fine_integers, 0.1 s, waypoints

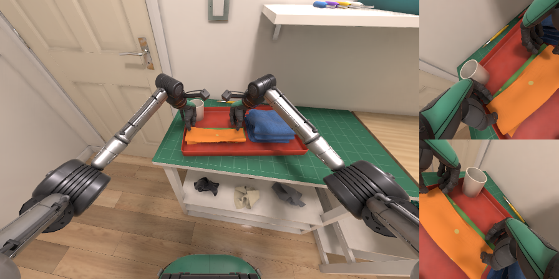R 630 -112 57, -16 0 -99, 96 25 -15, 28, tips 15 26 124, 21 68 125, 4 68 126, -13 69 121, -28 70 109. L 628 82 56, -18 0 -98, -96 20 17, 28, tips 15 -26 125, 21 -68 126, 4 -68 125, -13 -68 122, -27 -71 109. Base. Head 0 36. Camera 169 0 457, 68 0 -73, 0 -100 0
62958,-11240,5676,-18449,-23833,1488,2757,1492,2570,12442,2074,6807,12539,428,6848,12553,-1282,6863,12137,-2781,7042,10925,62753,8180,5641,18943,-23261,-1680,2757,1502,-2552,12457,2081,-6807,12569,399,-6810,12539,-1277,-6849,12192,-2737,-7056,10950,0,0,0,9,6281

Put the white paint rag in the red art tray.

62958,-11240,7176,-18447,-23833,1486,2733,1490,2586,12445,2070,6800,12540,362,6882,12493,-1280,6871,12134,-2738,6993,10887,62753,8180,7141,18941,-23262,-1679,2802,1512,-2443,12408,2064,-6898,12519,389,-6875,12472,-1267,-6790,12190,-2732,-7073,10951,-8,-43,-2,9,6274
